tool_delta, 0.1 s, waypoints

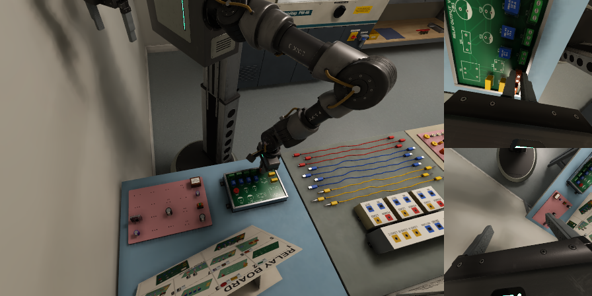R -285 300 625, 0 100 0, 88 0 -47, 110. L 208 761 467, 0 100 0, -24 0 97, 12. Camera 813, 4 80 60, 100 -5 0

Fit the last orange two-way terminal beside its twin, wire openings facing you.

R500500500500500500500 L500500502500500500510
